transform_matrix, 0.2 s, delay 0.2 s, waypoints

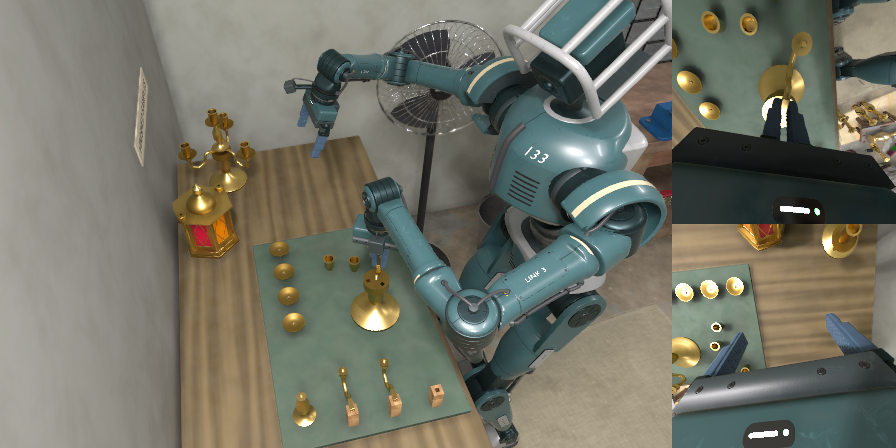R 496 -338 282, 33 -8 -94, 9 -99 11, 110. L 409 13 173, -2 -3 -100, -87 49 0, 9. Base. Camera 652 745 1081, -14 -69 -72, -97 23 -3
right matrix: 0.939 0.087 0.333 0.496 0.119 -0.990 -0.079 -0.338 0.323 0.114 -0.940 0.282; gripper: 0.110
left matrix: -0.494 -0.869 -0.017 0.409 -0.868 0.495 -0.034 0.013 0.039 -0.002 -0.999 0.173; gripper: 0.009
base: 0.000 0.000 0.000

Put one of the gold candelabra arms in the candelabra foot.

right matrix: 0.939 0.096 0.330 0.496 0.126 -0.990 -0.071 -0.337 0.320 0.108 -0.941 0.283
left matrix: -0.487 -0.873 -0.006 0.409 -0.873 0.487 -0.039 0.013 0.037 -0.014 -0.999 0.165; gripper: 0.001
base: -0.001 0.000 0.000
